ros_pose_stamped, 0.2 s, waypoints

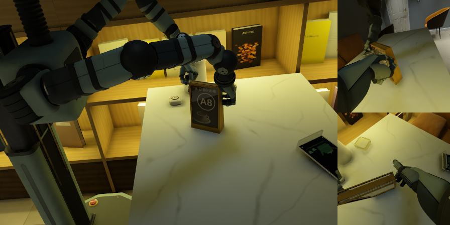R 565 44 152, -57 42 -70, 81 19 -55, 0, tips 54 80 67, 19 68 88, 4 71 93, -11 66 89. L 455 159 140, -40 -40 -82, -64 76 -6, 0, tips 28 -66 79, 24 -92 102, 4 -34 54, -9 -31 49. Camera 471 -826 659, -7 84 -54, 99 1 -12
right_pose: {position: {x: 0.5652, y: 0.0443, z: 0.1515}, orientation: {x: -0.633, y: -0.670, z: 0.047, w: 0.384}}
right_gripper: {position: 0.0000}
right_thumb: {thumb_x: 0.0537, thumb_y: 0.0801, thumb_z: 0.0673}
right_index: {index_x: 0.0193, index_y: 0.0677, index_z: 0.0879}
right_middle: {middle_x: 0.0038, middle_y: 0.0709, middle_z: 0.0934}
right_ring: {ring_x: -0.0112, ring_y: 0.0660, ring_z: 0.0889}
left_pose: {position: {x: 0.4546, y: 0.1590, z: 0.1398}, orientation: {x: 0.319, y: -0.899, z: 0.129, w: 0.270}}
left_gripper: {position: 0.0000}
left_thumb: {thumb_x: 0.0277, thumb_y: -0.0655, thumb_z: 0.0793}
left_index: {index_x: 0.0244, index_y: -0.0919, index_z: 0.1021}
left_middle: {middle_x: 0.0041, middle_y: -0.0340, middle_z: 0.0536}
left_ring: {ring_x: -0.0086, ring_y: -0.0315, ring_z: 0.0494}

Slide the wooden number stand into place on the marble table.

right_pose: {position: {x: 0.5616, y: 0.0462, z: 0.1521}, orientation: {x: -0.633, y: -0.670, z: 0.047, w: 0.384}}
right_index: {index_x: 0.0193, index_y: 0.0674, index_z: 0.0880}
right_middle: {middle_x: 0.0037, middle_y: 0.0708, middle_z: 0.0934}
right_ring: {ring_x: -0.0112, ring_y: 0.0659, ring_z: 0.0889}
left_pose: {position: {x: 0.4573, y: 0.1579, z: 0.1401}, orientation: {x: 0.319, y: -0.899, z: 0.129, w: 0.269}}
left_index: {index_x: 0.0244, index_y: -0.0921, index_z: 0.1020}
left_middle: {middle_x: 0.0042, middle_y: -0.0340, middle_z: 0.0535}
left_ring: {ring_x: -0.0086, ring_y: -0.0314, ring_z: 0.0491}
